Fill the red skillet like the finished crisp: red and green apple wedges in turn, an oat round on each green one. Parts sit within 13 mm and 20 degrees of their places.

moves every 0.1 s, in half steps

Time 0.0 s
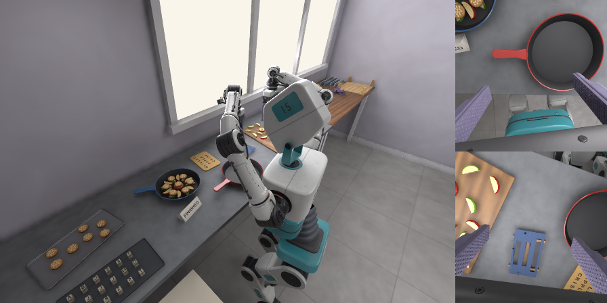C535 R564639545501600500445500417128e629600520 L508642473500600500555500583128e504596401

hold
R500496500 L500496500
R500486500e500486500 L500486500e500486500
R500472500e500470500 L500472500e500470500
R500460500e500460500 L500460500e500460500
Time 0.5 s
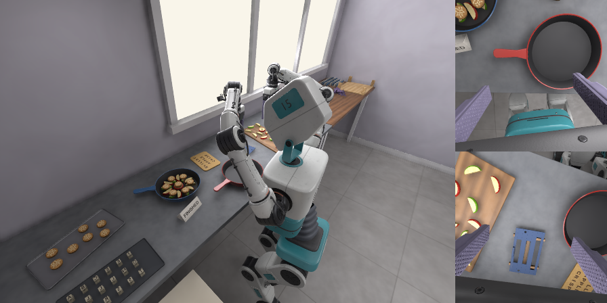C535 R564634545501600500445500417128e629596520 L508638473500600500555500583128e504593401

R500452500e497458499 L500452500e501458502
R500450500e497456499 L500450500e503458501
R500456500e499458498 L500456500e500458500
R500458500e500458500 L500458500e500460500
R500460500e500460500 L500460500e500460500
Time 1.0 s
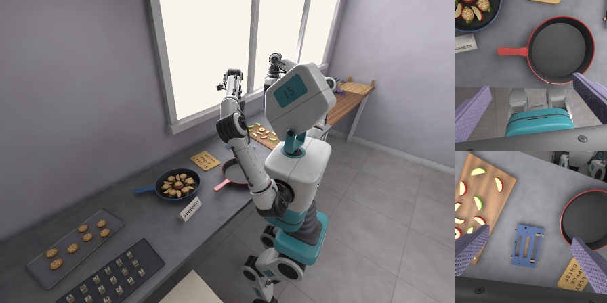C535 R564621545501600500445500417128e629584520 L508625473500600500555500583128e504581402

R500462500e500460500 L500462500e500460500
R500460500e500460500 L500460500e500460500
R500462500e501460502 L500462500e500460500
R500462500e501460502 L500462500e500460500
R500462500e500460500 L500460500e500460500
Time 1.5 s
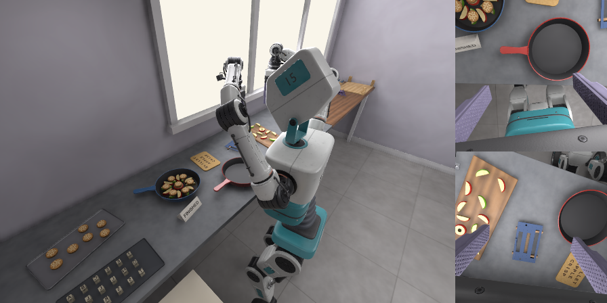C535 R564610545501600500445500417128e629573520 L508613473500600500555500583128e504570402

R500464500e502462499 L500464500e497460499
R500472500e505464502 L500474500e497462497
R500486500e505478502 L500486500e497476497
hold
hold
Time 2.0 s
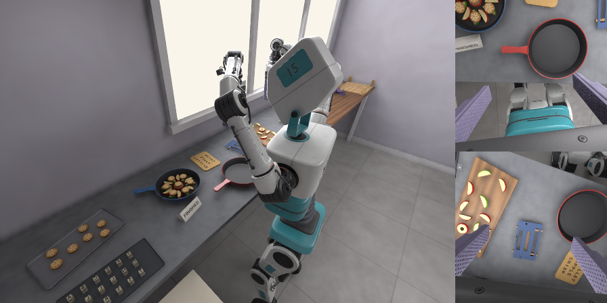C535 R564605545501600500444500417128e629566520 L508609473500600500555500583128e503562401

hold
R500498500
hold
B500500503
B500500510
B500500521
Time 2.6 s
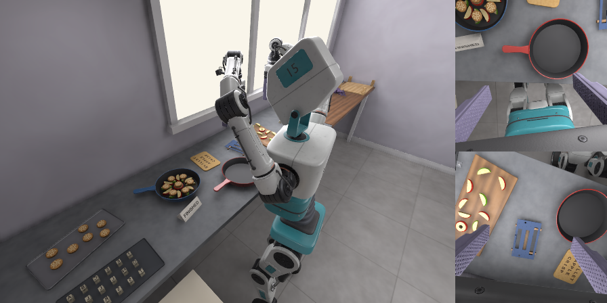C535 R562605545501600500446500416128e628566521 L507609472500600500554500584128e504562400

B500500532
R497498499 B500500541
B499500549
R497500499 L499500498 B499500557
B500500564
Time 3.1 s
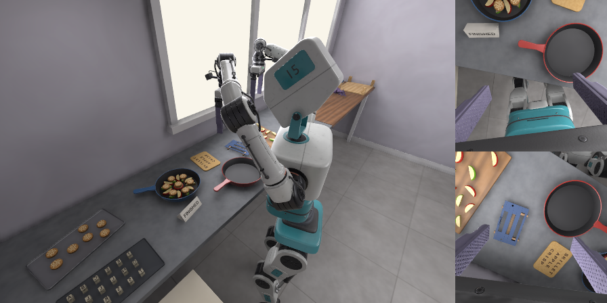C535 R539605538501600500463500407128e610566526 L499609456500600500537500593128e508562387

B500500569
B499500573
B499500576
B499500577
L499500498 B500500577
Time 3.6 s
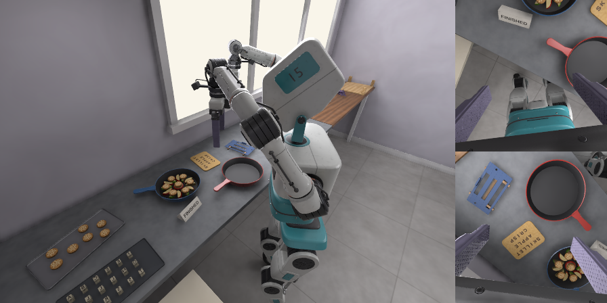C535 R507605520501600501491501400128e579566529 L492609430500600500509500600128e521562366

B500500575
B499500572
B499500568
B500500563
B500500556
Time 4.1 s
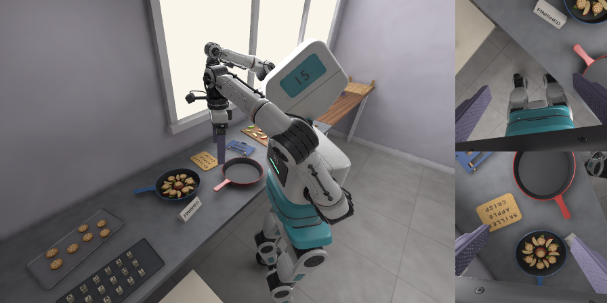C535 R483605495500600501518501402128e549566524 L493609405500600500482500598128e538562351

L499500503 B499500547
B499500539
B500500530
R501500502 B500500519
L498500501 B500500509
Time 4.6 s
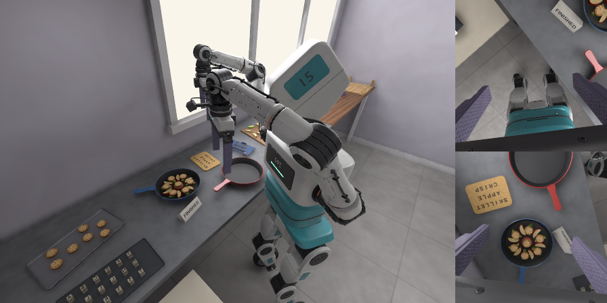C535 R475605483500600501530501404128e536566518 L495609394500600500470500596128e548562345

R502500504 B496500507
B487500517
B476499534
R506498498 B466498548
B459498558
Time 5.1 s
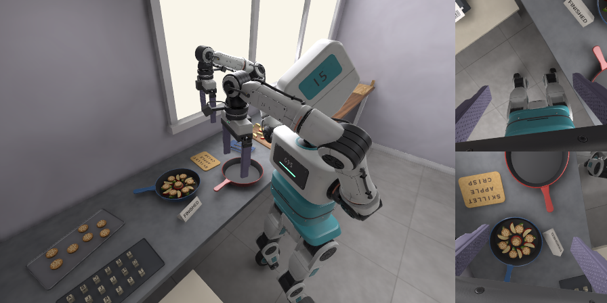C535 R480605474500600501541500409128e535566516 L510609388500600500459500591128e565562345

R502498499 B455498565
L502500499 B453497568
B454497566
B459497559
B466498549
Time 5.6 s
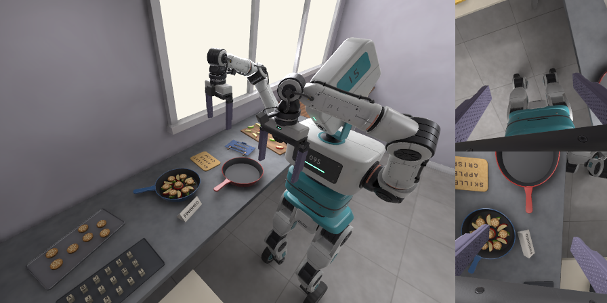C535 R493605457500600501562501421128e536566511 L543608381500600500438500579128e607562353

B475499536
L496502500 B486500521
B495500505
R496502502 L494502500 B498500492
B496500481
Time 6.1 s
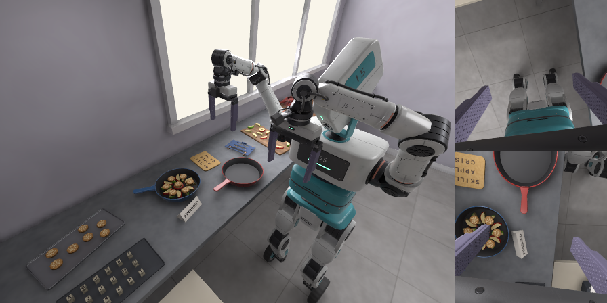C535 R496605456500600501565501424128e537566511 L549609382500600500435500576128e618562357

B491500471
B487500461
R502500504 B484501452
B482501444
R501500502 B480501437
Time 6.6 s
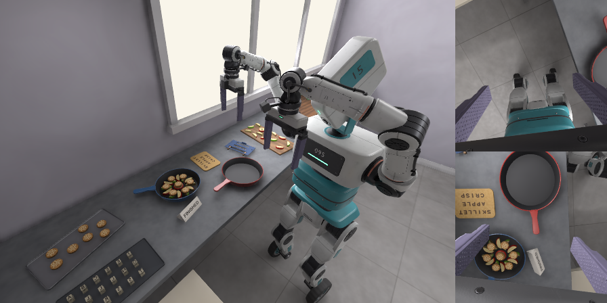C535 R507605483500600501550500413128e555566528 L546609401500600500450500587128e610562364

L501498502 B478501432
B477502428
B476502425
B476502423
L500500500 B476502423
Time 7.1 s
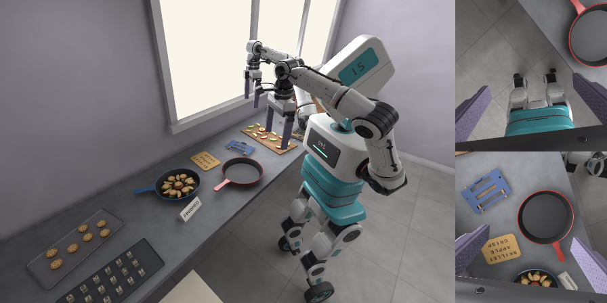C535 R536605521500600500523500403128e594566550 L550609431500600500477500597128e600562377

B477502425
B478501429
B479501434
B481501439
B483501446
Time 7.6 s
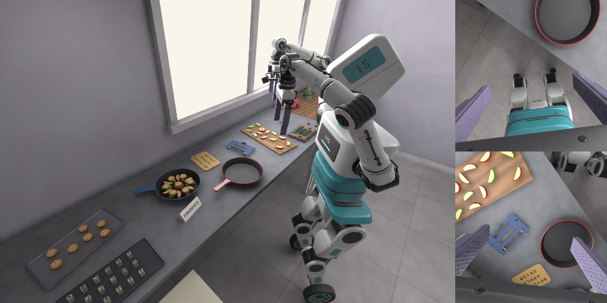C535 R570605548500600500497500400128e635566560 L560609457500600500503500600128e594563392

B486501455
B489501464
B492500474
R497500499 L498500496 B495500484
R497500497
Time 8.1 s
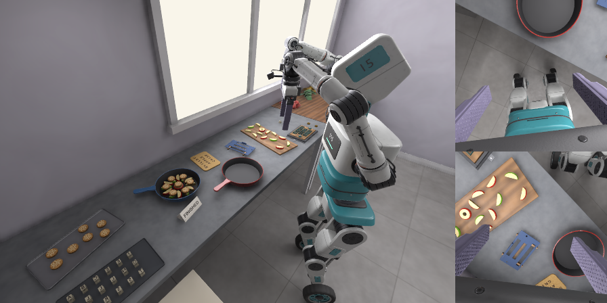C535 R586605555500600500486500401128e654566561 L566609466500600500514500599128e593562399

R497500497
hold
hold
hold
hold
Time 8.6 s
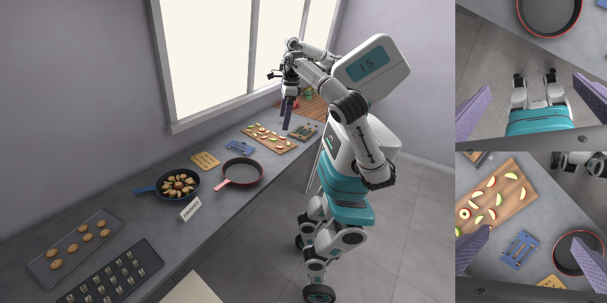C535 R585605555500600500486501401128e654566561 L565609466500600500514500599128e593562399

hold
hold
R502500506500502500500
R502498516499506503500
R506496530499510507500
R510498546497514510500e525514514
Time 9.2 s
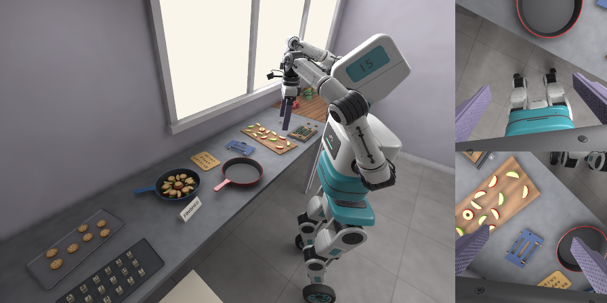C535 R586604560497600500481499402128e656567562 L565609466500600500514500599128e593562399

R514500561496520510500e530518516
R519502574495524513500e535524522
R525508587493528514500e541532526
R530516596491532515500e542538528
R535528602490534513500e543546530
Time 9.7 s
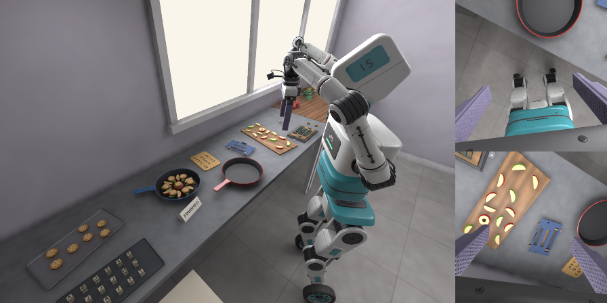C535 R592607583483598494456487411128e666575569 L565609466500600500514500599128e593562399

R539540607488534513500e540554534
R540556609487534512500e537562532
R540574604486534508500
R537590595484534504500
R528604586484532502500
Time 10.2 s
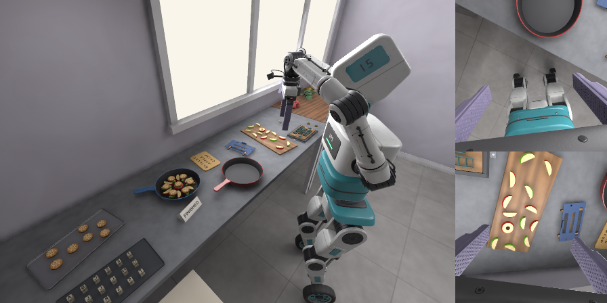C535 R602627612471595486432470433128e675594579 L566609466500600500514500599128e593563399

R518616575483526500500e500580532
R505624561483522496500e487584531
R493628546486518493500e476576527
R481626532489514489500e466570523
R472618520492510486500e456564520
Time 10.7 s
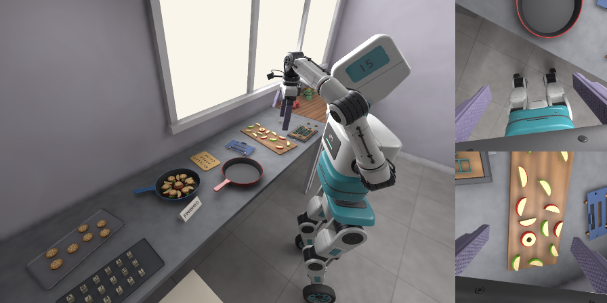C535 R601661625473594477420465451128e670615587 L566609466500600500514500599128e593563399

R461606511497506486500e449552519
R455592506500502485500e443544513
R451578503504500483500e438538508
R449564501507498486500e439524505 Le502498499
R450548503510496487500e443514504
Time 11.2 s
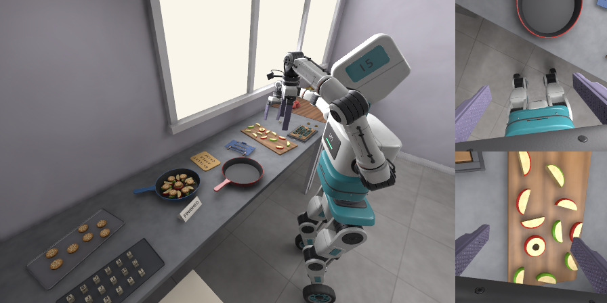C535 R588684626486597479416477451128e654627590 L565609466500600500514500599128e593562399

R451530507514496488500e439504499 Le502500499
R454520508514496488500e445498499
R459508510515496490500e454494497
R466502512516496491500e460492497
R470496512515496494500e467488494 Le500500500
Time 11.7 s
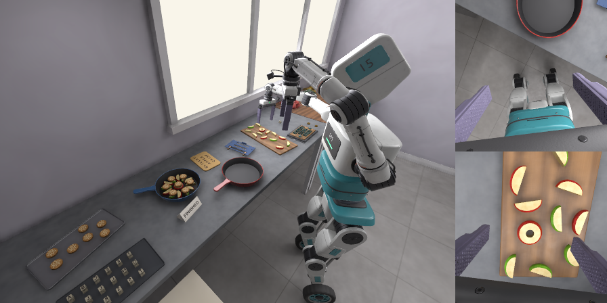C535 R577687629497600493416493446128e639627588 L565609466500600500514500599128e593562399

R476492510513496495500e472486494
R482492509511498495500
R488494507507498497500
R493496505
R496498502502500499500
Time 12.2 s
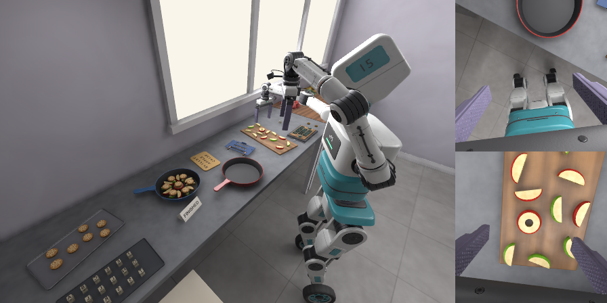C535 R573686630500600500417500444128e633624587 L565609466500600500514500599128e593562399

hold
hold
hold
R505510502500500500460
R507524501498500501460
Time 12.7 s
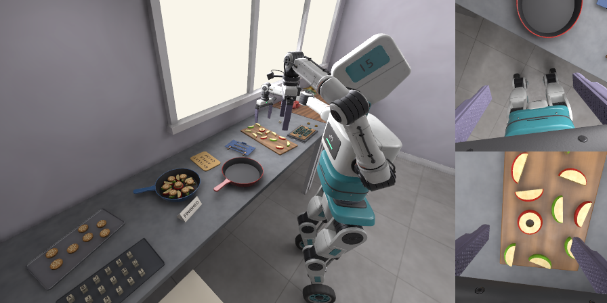C535 R573687631500600500417500444128e634625587 L565609466500600500514500599128e593562399

R505542502498500501460
R503552501500502500500
R501546502501502502460
R501532502501500502468
R500516500
